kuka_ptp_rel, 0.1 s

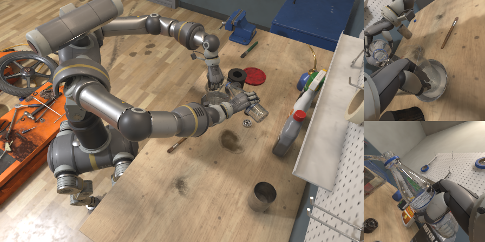R joints -36 122 29 96 126 29 -19, 757 -327 171, 74 17 -65, 62 20 76, 50, tips 13 12 104, 17 80 107, 4 70 105, -11 72 103, -23 75 92. L joints 106 0 -83 56 100 -69 -33, 664 -148 103, -1 12 -99, -5 99 12, 0, tips 13 -32 104, 17 -47 105, 3 -42 105, -10 -40 102, -23 -40 91. Torso joints 200. Camera 337 -891 919, 15 58 -80, 97 -25 0

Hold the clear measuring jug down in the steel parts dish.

R: PTP_REL {A1 0.12, A2 -0.01, A3 -0.11, A4 0.12, A5 0.10, A6 0.06, A7 -0.27}
R: GRIP(35.9)
L: GRIP(0.3)
